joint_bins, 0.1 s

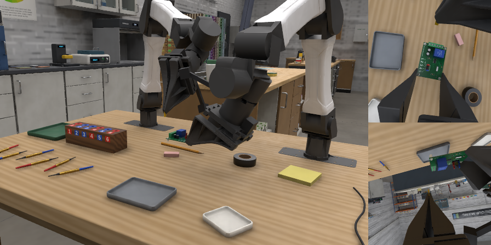R joints 57 11 101 25 138 40, 388 13 154, 87 -1 -49, 2 100 3, 1. L joints 15 16 102 56 62 105, 389 92 100, -2 -49 -87, -100 3 1, 49. Camera 961 411 293, -83 -51 -24, -53 85 2

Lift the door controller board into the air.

128 130 128 126 128 128 0 130 129 126 127 128 132 133
